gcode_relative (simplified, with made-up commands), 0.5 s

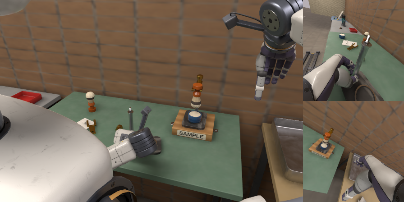R 583 -243 344, 0 0 -100, 100 0 0, 96, tips 15 -12 123, 21 106 124, 4 106 125, -13 107 122, -28 104 102. L 562 164 44, 72 16 -67, 21 -98 0, 6, tips 18 -34 124, 25 -53 125, 7 -57 123, -10 -43 56, -22 -41 51. Base. Camera -16 -255 584, 77 44 -47, 49 -87 -1

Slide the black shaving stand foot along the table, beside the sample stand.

T2 G91 G1 X-0.3 Y-0.3 Z0.0 A0.0 B0.0 C0.0 S0.0
T2 M100 (thumb) 0.5 21.3 13.8
T2 M100 (index) 2.0 -7.3 3.4
T2 M100 (middle) 0.2 -8.9 3.7
